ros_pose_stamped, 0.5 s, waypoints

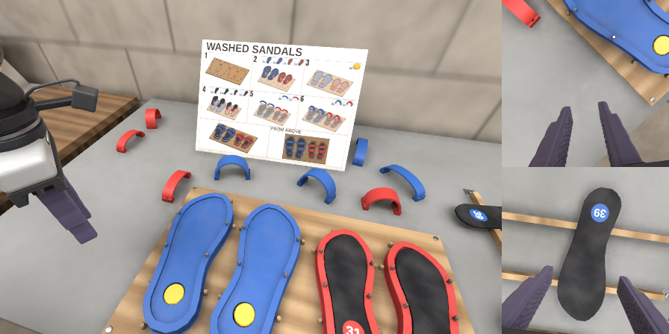R 364 -433 106, 0 0 -100, -100 -1 0, 87. L 299 340 114, 0 -1 -100, -60 -80 1, 35. Base. Camera 151 22 435, 72 20 -66, 26 -96 0
right_pose: {position: {x: 0.3639, y: -0.4331, z: 0.1065}, orientation: {x: -0.709, y: 0.705, z: -0.001, w: 0.001}}
right_gripper: {position: 0.0866}
left_pose: {position: {x: 0.2992, y: 0.3399, z: 0.1141}, orientation: {x: 0.948, y: -0.318, z: -0.001, w: 0.004}}
left_gripper: {position: 0.0354}
base: {forward: 0.0000, left: 0.0000, turn_left: 0.000}

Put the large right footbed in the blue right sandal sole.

right_pose: {position: {x: 0.3649, y: -0.4321, z: 0.0466}, orientation: {x: -0.710, y: 0.704, z: -0.002, w: 0.000}}
right_gripper: {position: 0.1019}
left_pose: {position: {x: 0.2992, y: 0.3399, z: 0.1141}, orientation: {x: 0.948, y: -0.318, z: 0.007, w: 0.005}}
base: {forward: -0.0001, left: 0.0000, turn_left: 0.000}
